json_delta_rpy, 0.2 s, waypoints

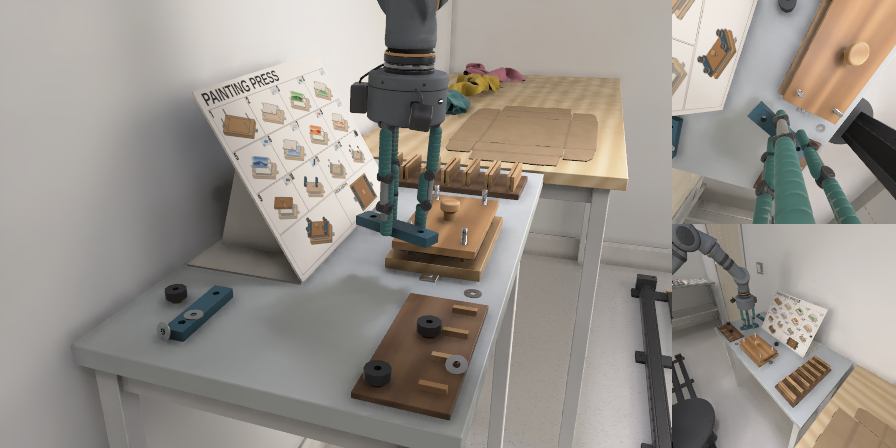R 603 -60 95, 4 3 -100, -37 -93 -4, 40. Base. Camera 386 721 416, 34 -86 -37, -93 -36 -2

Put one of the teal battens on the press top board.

{"arm": {"position": {"x": -28.2, "y": -46.5, "z": 9.6}, "rotation": {"roll": -0.6, "pitch": 1.3, "yaw": 14.8}, "grip": 0.24}, "base": {"forward": 0.0, "left": -0.2, "turn_left": 0.0}}
